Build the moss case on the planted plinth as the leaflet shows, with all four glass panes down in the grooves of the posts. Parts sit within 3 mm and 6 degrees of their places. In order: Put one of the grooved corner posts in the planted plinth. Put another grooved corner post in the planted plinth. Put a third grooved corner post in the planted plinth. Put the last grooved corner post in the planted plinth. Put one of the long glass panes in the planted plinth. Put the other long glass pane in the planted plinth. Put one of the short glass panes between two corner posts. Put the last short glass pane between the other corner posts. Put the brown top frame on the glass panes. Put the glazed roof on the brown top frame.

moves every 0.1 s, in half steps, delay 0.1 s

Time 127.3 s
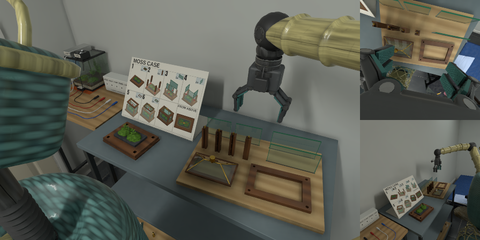C535 R553595392500600500585500448112e587529277

hold
B499500506
B496500521
R498500502 B493500539
R496500504 B492500551
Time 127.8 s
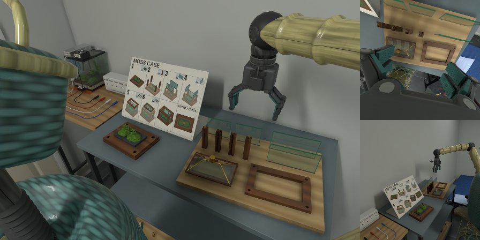C535 R548595396500600500587500451112e587529280

R496500504 B491500554
B492500548
B494500534
R500498498
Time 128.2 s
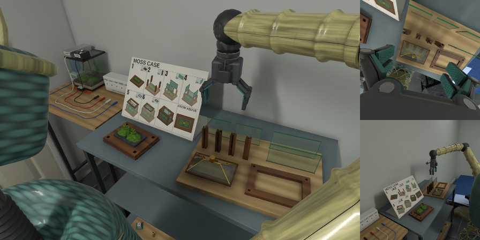C535 R528595408500600500593500465112e584529300

R502500496
hold
R500500500
hold
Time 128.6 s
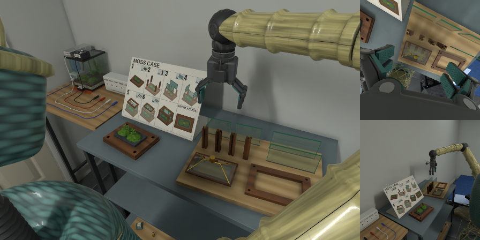C535 R527595409500600500594500466112e583529303

hold
R498504502
R491522513500502500500
R484544525500504500460
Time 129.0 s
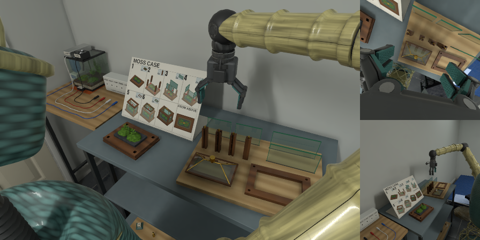C535 R527596409500600500594500465112e583529303

R475566538500506500460e487504551
R471582548500508500460e484508567
R469586550500508500460e481510571
R471580546502508500475e480510567
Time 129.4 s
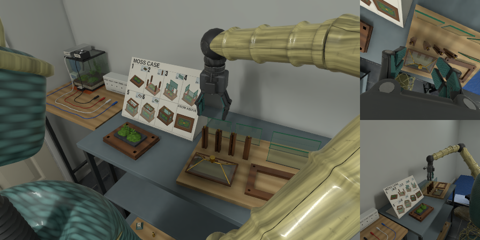C535 R522611418500600499592500461066e580529314

R478564535502506500500e482510553
R484544525502504500500e488508537
R489522515
hold
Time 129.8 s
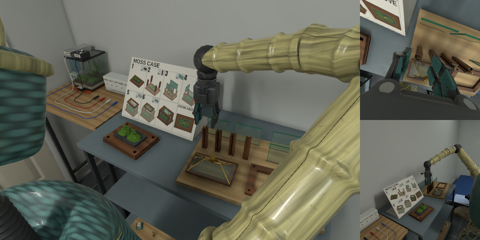C535 R517623425500600500590500457050e576531326

hold
hold
R498518500
R498538500500500500482
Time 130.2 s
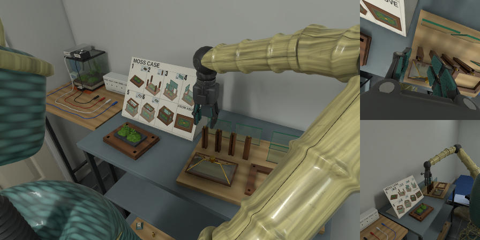C535 R517624426500600500590500457050e576531327

R500550500
R500550500e509520517
R500544498e509520515
R500536498
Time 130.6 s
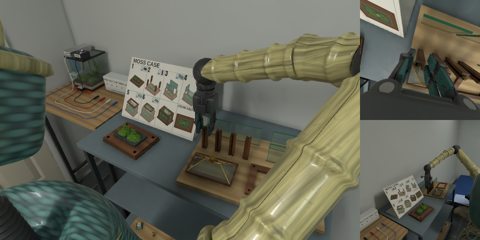C535 R517635425500600500590500457032e577534330

R500518500
hold
hold
R498500500500500502468
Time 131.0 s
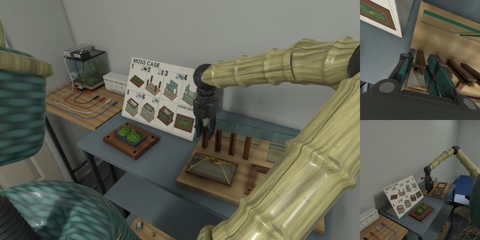C535 R517638425500600500590500457032e577535331

R498500500
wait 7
R498498500
hold
hold
hold
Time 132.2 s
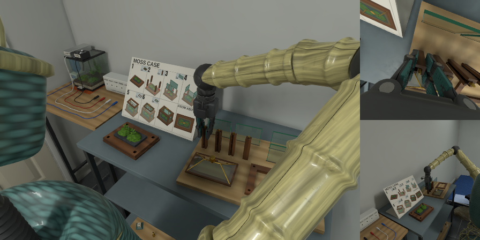C535 R517638425499600500590501457019e577536331

R498474500
R494448504500498498500
R463438518500484498500e477484511
R428444533500470500500e465492542
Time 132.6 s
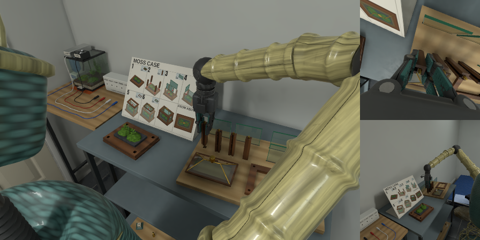C535 R517633426500600500591500458019e576533330

R401464548498458500500e450496567
R386476555500450500500e438502582
R380486556500448500500e434510586
R380490556500448502500e432514586
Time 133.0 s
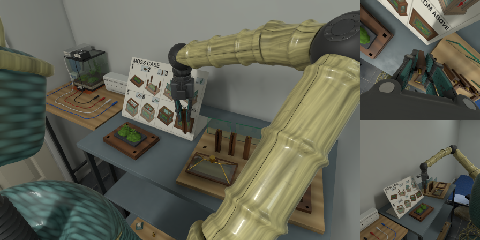C535 R494623437501600500600499491019e566532343

R380492556502448502500e428518583
R380492556502448502500e426522581
R378492556502446500500e421526581
R378492556502446500500e417530577
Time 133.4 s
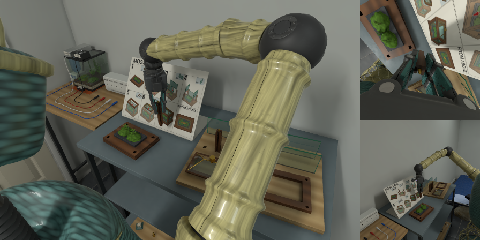C535 R469621449500600499596500529019e550536361

R378492556502448502500e413532572
R380492556502448502500e409534568
R384496555502450500500e406538564
R394504551502454500500e410540556
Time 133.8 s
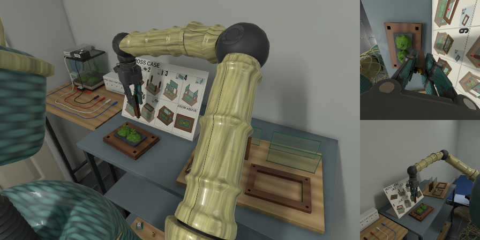C535 R443619462500600499577500564019e531543378

R421516539502466500500e433534542
R452524523502478502500
R479518511502490502500
hold
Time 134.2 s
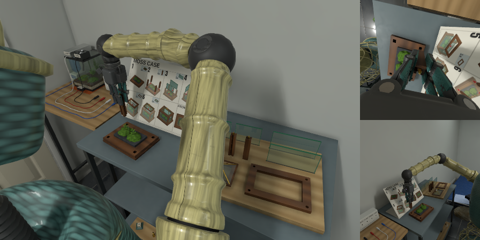C535 R428622469500600500561500580019e516550388

hold
R500498498
hold
R502500500
R504500500
